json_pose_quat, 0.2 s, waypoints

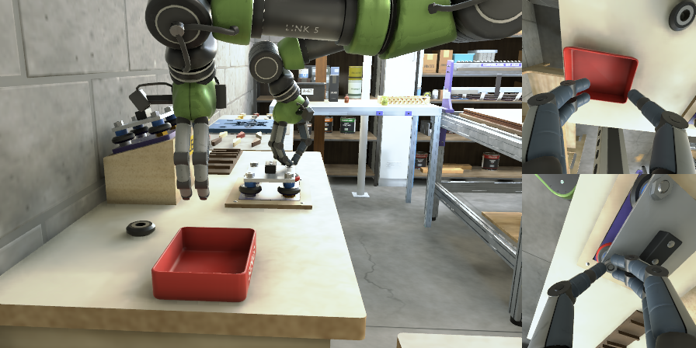R 577 -92 70, 0 1 -100, 60 80 1, 6, tips 0 -12 144, 12 11 146, -12 11 146. L 559 368 131, 0 0 -100, 37 -93 0, 54, tips 0 36 145, 12 -35 146, -12 -35 146. Base. Camera 247 897 291, 37 -90 -24, -93 -38 0
{"right": {"position": [0.577, -0.092, 0.070], "rotation": [0.002, -0.314, -0.949, -0.005], "gripper": 0.006, "thumb": [0.000, -0.012, 0.144], "index": [0.012, 0.011, 0.146], "middle": [-0.012, 0.011, 0.146]}, "left": {"position": [0.559, 0.368, 0.131], "rotation": [0.000, -0.982, -0.190, 0.002], "gripper": 0.054, "thumb": [0.000, 0.036, 0.145], "index": [0.012, -0.035, 0.146], "middle": [-0.012, -0.035, 0.146]}, "base": [0.000, 0.000, 0.000]}

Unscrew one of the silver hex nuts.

{"right": {"position": [0.579, -0.093, 0.070], "rotation": [-0.001, -0.019, -1.000, 0.003], "gripper": 0.000, "thumb": [0.000, 0.001, 0.138], "index": [0.012, 0.002, 0.142], "middle": [-0.012, 0.002, 0.142]}, "left": {"index": [0.012, -0.034, 0.147], "middle": [-0.012, -0.034, 0.147]}}
